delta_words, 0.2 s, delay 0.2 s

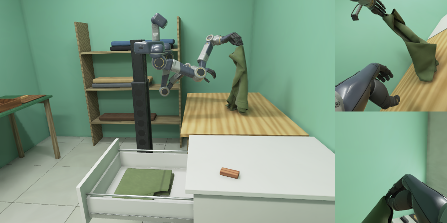R 507 42 1624, 57 59 -57, 42 -81 -42, 0, tips 14 38 125, 21 51 126, 3 51 126, -12 47 122, -28 49 109. L 367 335 1952, 62 77 -13, -63 59 50, 52, tips 15 -14 124, 21 -80 125, 4 -80 125, -12 -81 122, -28 -83 109. Base. Camera 747, -1 30 95, 100 4 0

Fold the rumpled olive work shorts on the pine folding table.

R right 1 down 18 near 24 tipaway 1 tipleft 1t505534483i499481491m502489494r500500500l500500500 L right 6 down 3 away 3 tipaway 4 cw 3 tipleft 7 open 1t500500500i500501500m500500500r500500500l501500500 B500500500
